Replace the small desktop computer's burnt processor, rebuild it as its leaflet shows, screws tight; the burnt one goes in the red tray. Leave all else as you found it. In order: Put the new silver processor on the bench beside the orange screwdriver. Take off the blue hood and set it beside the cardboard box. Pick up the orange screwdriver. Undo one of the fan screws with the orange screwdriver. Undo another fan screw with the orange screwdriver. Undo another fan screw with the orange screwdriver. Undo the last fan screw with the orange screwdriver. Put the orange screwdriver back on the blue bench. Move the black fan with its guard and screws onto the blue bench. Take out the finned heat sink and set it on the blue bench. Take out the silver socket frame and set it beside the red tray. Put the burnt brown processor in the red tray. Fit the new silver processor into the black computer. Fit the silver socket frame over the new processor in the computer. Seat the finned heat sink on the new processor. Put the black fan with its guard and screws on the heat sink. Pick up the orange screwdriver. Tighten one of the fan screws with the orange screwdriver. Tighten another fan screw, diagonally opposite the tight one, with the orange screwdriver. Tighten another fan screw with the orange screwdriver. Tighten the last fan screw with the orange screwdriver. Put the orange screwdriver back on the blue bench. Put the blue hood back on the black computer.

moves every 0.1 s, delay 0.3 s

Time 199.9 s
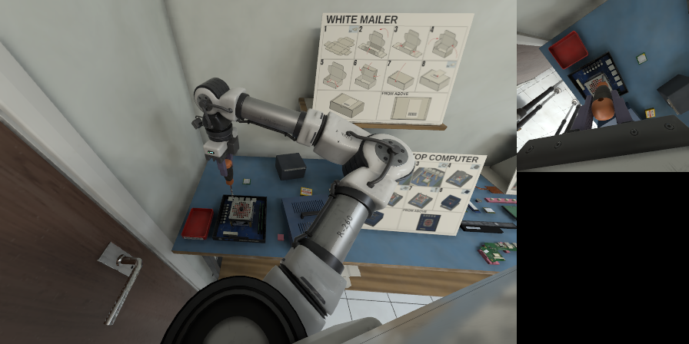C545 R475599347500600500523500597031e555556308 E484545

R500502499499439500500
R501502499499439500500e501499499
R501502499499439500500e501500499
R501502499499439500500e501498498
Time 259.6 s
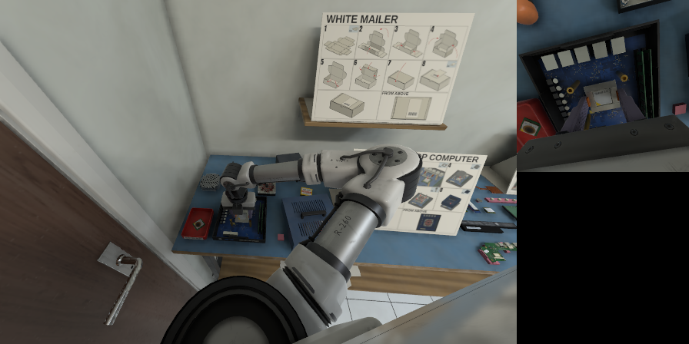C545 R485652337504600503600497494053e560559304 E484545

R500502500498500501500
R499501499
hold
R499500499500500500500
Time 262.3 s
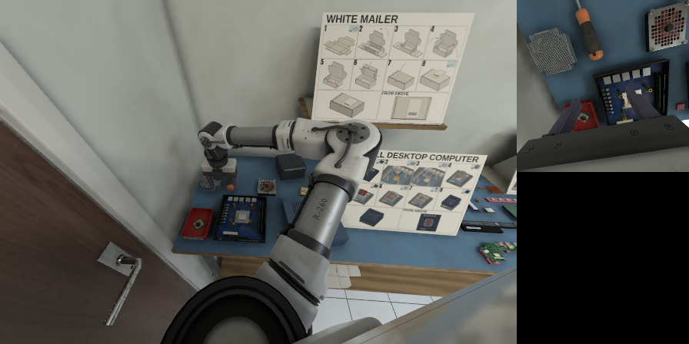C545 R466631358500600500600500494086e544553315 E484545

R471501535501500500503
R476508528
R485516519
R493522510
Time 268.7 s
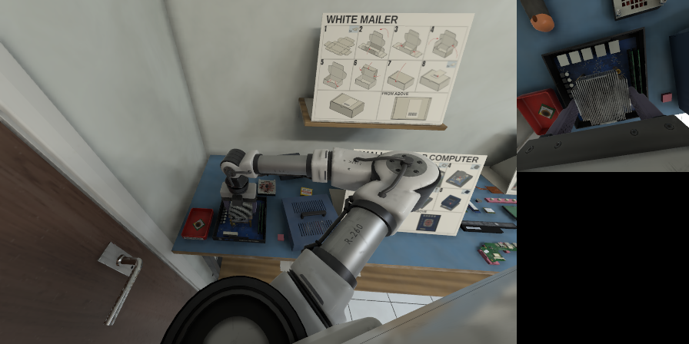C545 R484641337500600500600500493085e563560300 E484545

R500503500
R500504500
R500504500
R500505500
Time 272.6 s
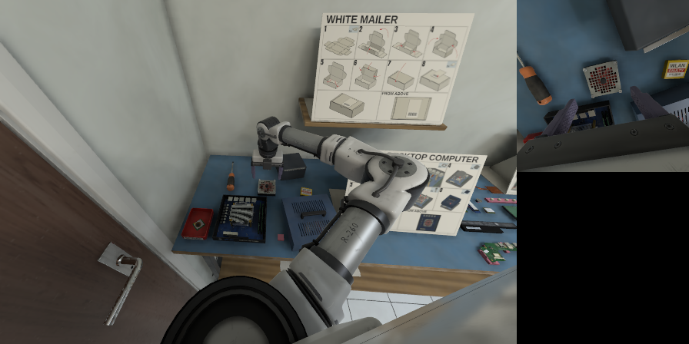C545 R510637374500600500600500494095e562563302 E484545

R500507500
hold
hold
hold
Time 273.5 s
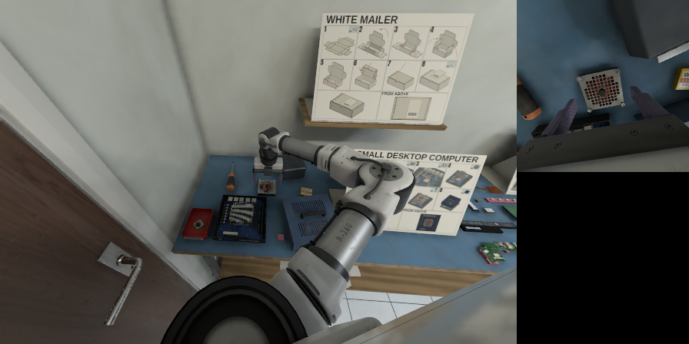C545 R510648375500600500600500495095e562568304 E484545

R500512500
R500507500
hold
hold
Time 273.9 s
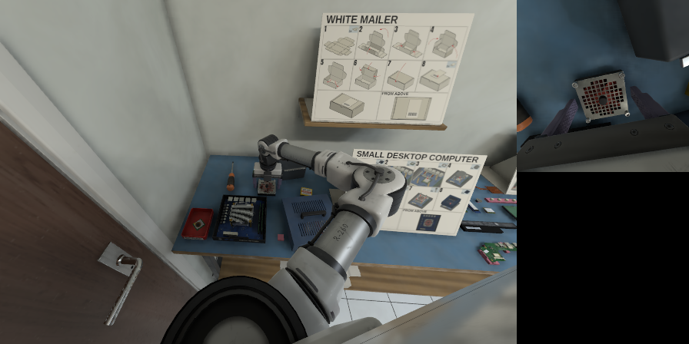C545 R510655375500600500600500495095e561572305 E484545

R500500500500500500460
R500500500500500500460
R500500500500500500460
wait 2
R500500500500500500460
R500500500500500500490
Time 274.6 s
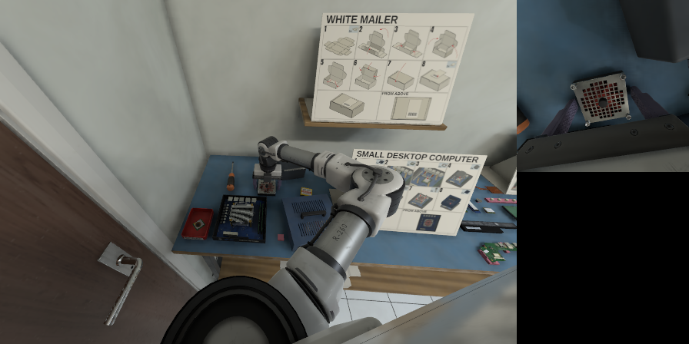C545 R510656375500600500600500495095e561573305 E484545

R500500500500500500490
R500500500500500500490
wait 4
R500491500
R500480499
R497467494
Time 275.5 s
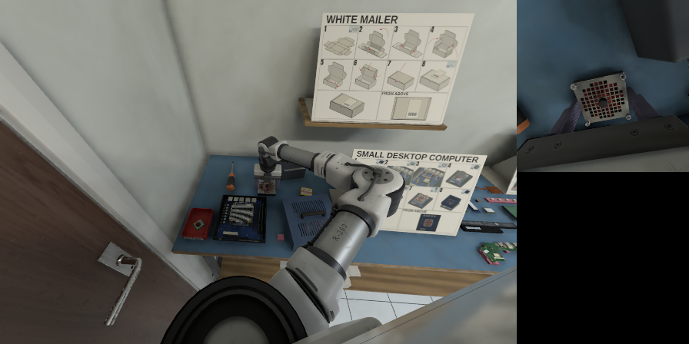C545 R510656375500600500600500495079e561573305 E484545

R491460486e504481492
R482465474
R476474463
R473480458
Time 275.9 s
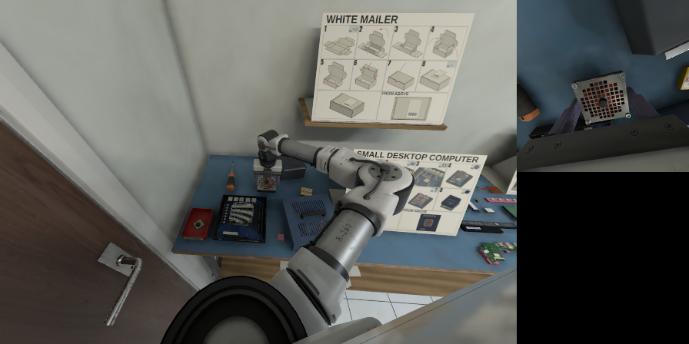C545 R509646374500600500600500495079e562569304 E484545

R471482457
R471483456
R471483457
R473488460
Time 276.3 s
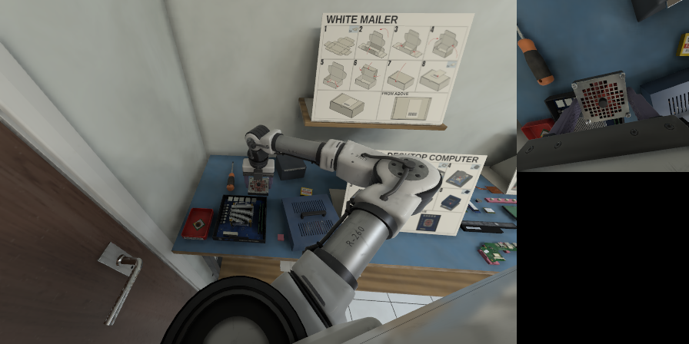C545 R499635359500600500600500495079e564561299 E484545

R477494466
R485507477500500500500
R492517487
R496521495
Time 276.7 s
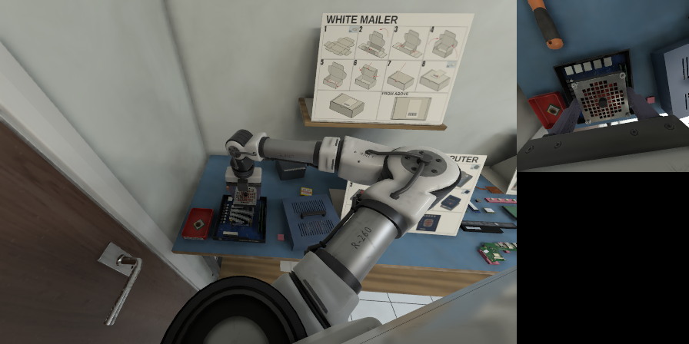C545 R488630342500600500600500495079e564555297 E484545

R498518499
R500511500
hold
hold
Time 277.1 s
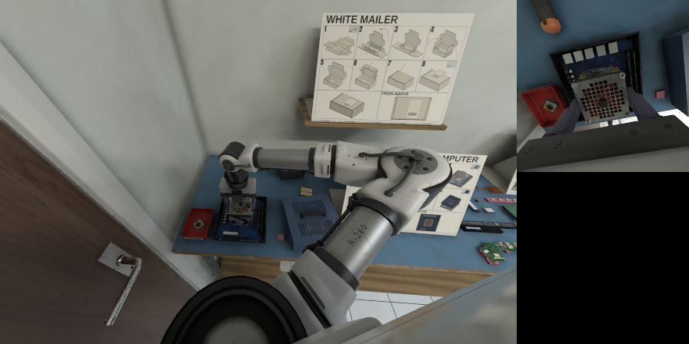C545 R484636337500600500600500495079e563556298 E484545

hold
hold
R500505500
R500510500
R500511500
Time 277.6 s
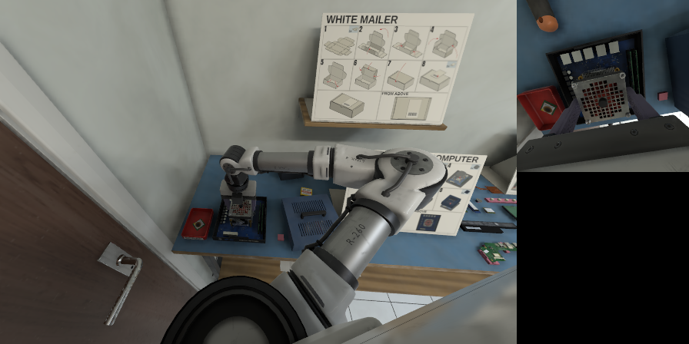C545 R484638337500600500600500495079e563557299 E484545

R500509500
R500507500
R500506500
hold
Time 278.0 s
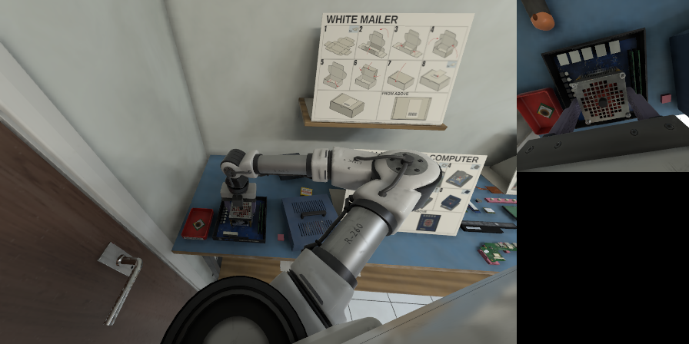C545 R484642337500600500600500495079e563559300 E484545

hold
hold
R500501500500500500514
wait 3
R500500500
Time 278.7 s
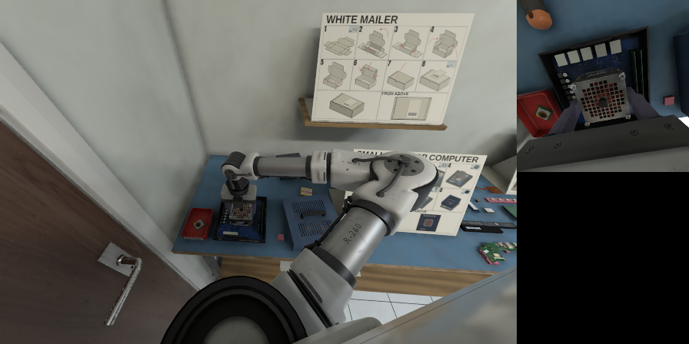C545 R484643337499600500600501495079e563560300 E484545

hold
R500495500
R500487500
R499476502
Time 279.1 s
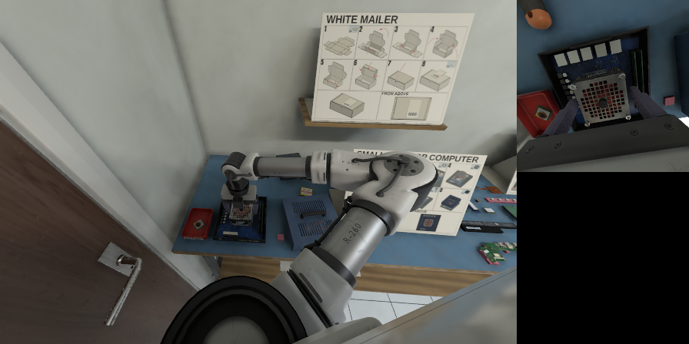C545 R484644337500600500600500495093e563560300 E484545

R497465506501500500500
R494466515505499499488
R490477525511497499500
R486489534515496500476e489496510
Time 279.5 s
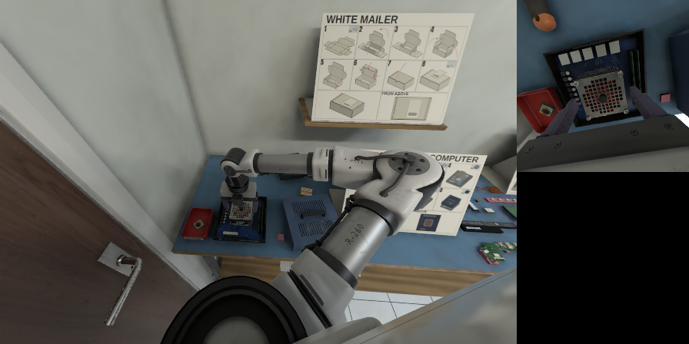C545 R484638337499600500600501495093e563557299 E484545

R483495539517496500500e489500513
R483497541518496500465
R483498541519496501500
R485500538518496501480
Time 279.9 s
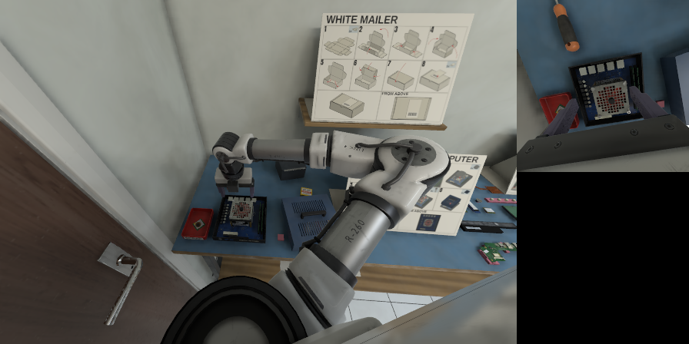C545 R481628347500599514600500498093e560552301 E484545

R487502533517497501500
R488507528514497501500
R490514524508498501500
R493521520
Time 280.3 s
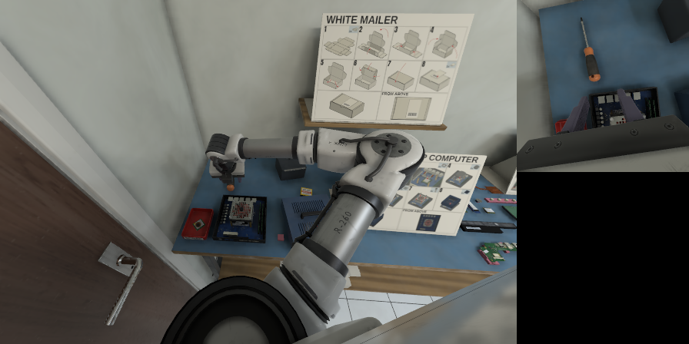C545 R474627363499593538600500504048e555553306 E484545

R497528515501500500500
R499528509
R499523505
R499515503
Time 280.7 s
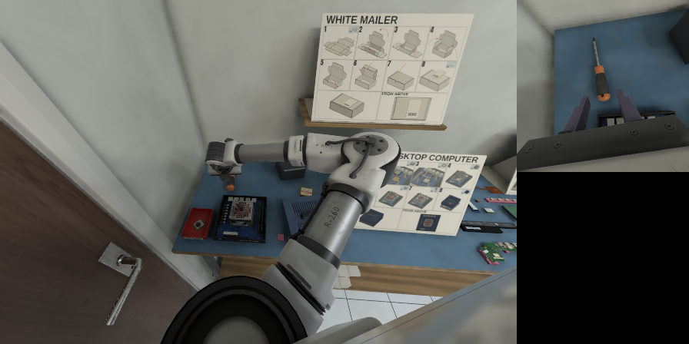C545 R470633374497587549600500507048e552557311 E484545

hold
hold
hold
hold
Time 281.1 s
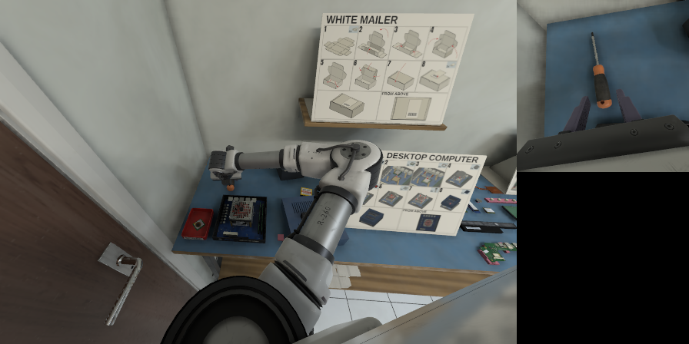C545 R469642377497587549600500507048e550564314 E484545

hold
R499508502
R498515504500501500500
R498518505
R498517506500501500500
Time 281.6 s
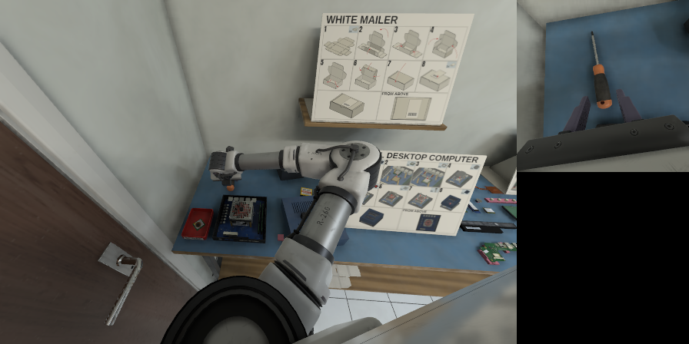C545 R469643377497587550600500507048e550564314 E484545

R499516505
R499515504
R500513504
R500512503
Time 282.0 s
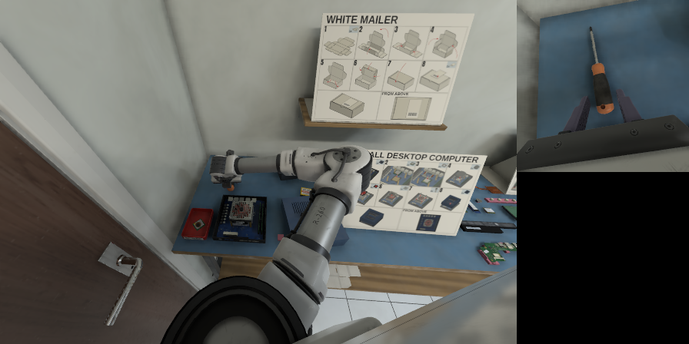C545 R469649379497587550600500506048e548568316 E484545

R500508502
hold
hold
R500499500500500500460
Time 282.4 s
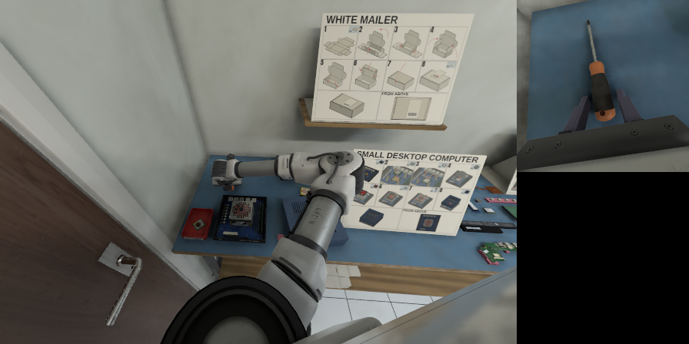C545 R469655380497587549600500505048e547572318 E484545

R500499500500500500460
R500500500500500500460
hold
R500500500500500500466
hold
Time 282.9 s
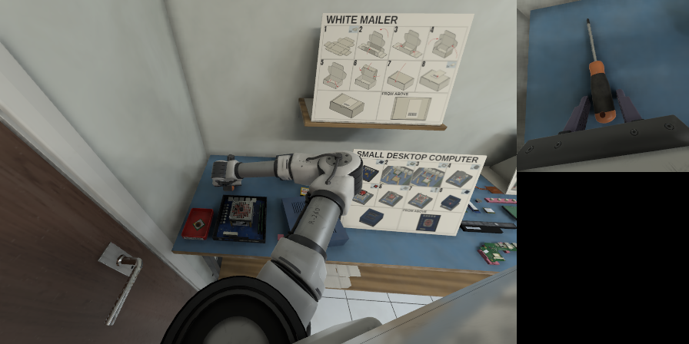C545 R468656380497587550600500505041e547573318 E484545

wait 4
R500491497
R501481494e503485496
R501471492497501500500e502477495
R500466490492502500500
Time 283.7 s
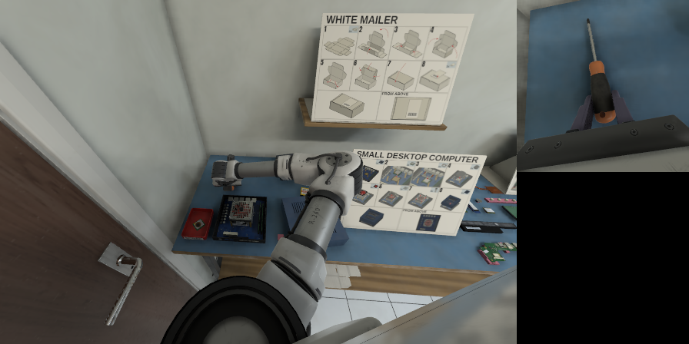C545 R468656380497587549600500505032e547573318 E484545

R499464491487503499500
R499465491484503499500
R498466491482504500500
R498467491481504500500
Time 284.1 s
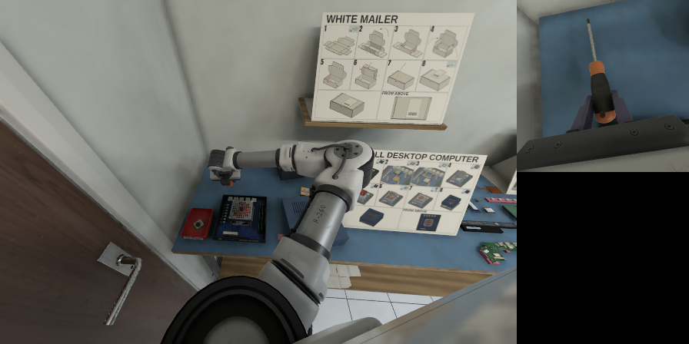C545 R469643377498590543600500503032e548565316 E484545

R498466491481504500500
R498466491482504500500
R498465491482503501500
R498465491482503501500
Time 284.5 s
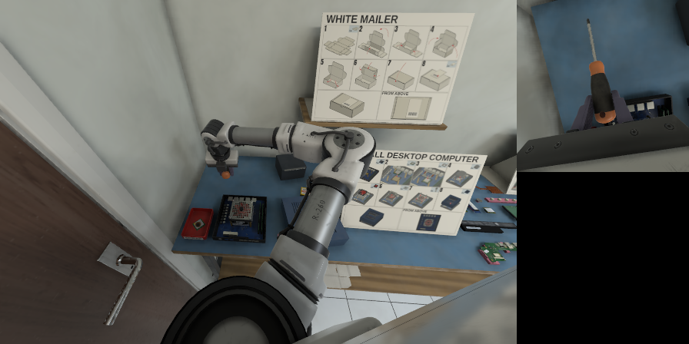C545 R468629373500598518600500498032e545557316 E484545

R497465491482504501500
R497466491482504501500
R498466491482504502500
R498468491481504502500
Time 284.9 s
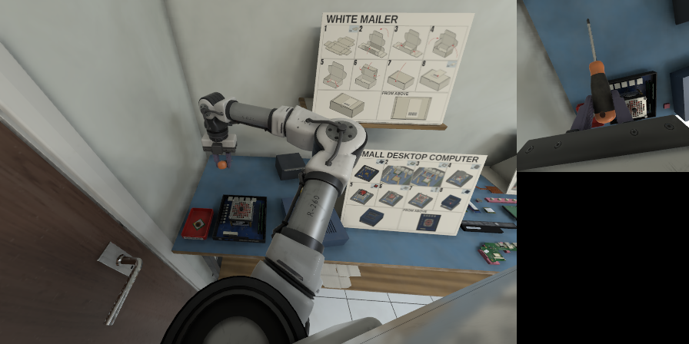C545 R467614369499600492600500493032e540554319 E484545

R498472492481504502500
R497476492482504502500
R497482493484507502500
R497486494486510503500
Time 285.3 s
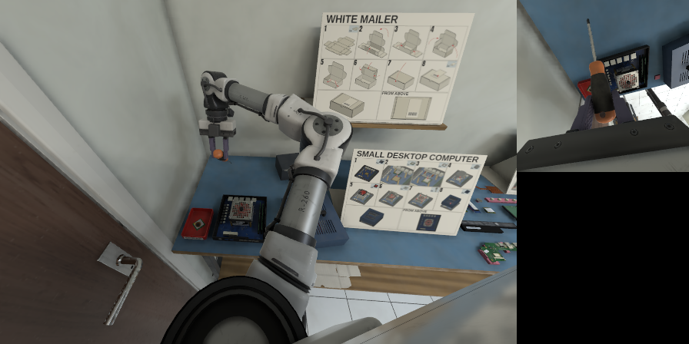C545 R466600366495594466599500487032e533552321 E484545

R497490495486512503500
R497492495486512504500
R496494495487512504500
R496495496487513505500
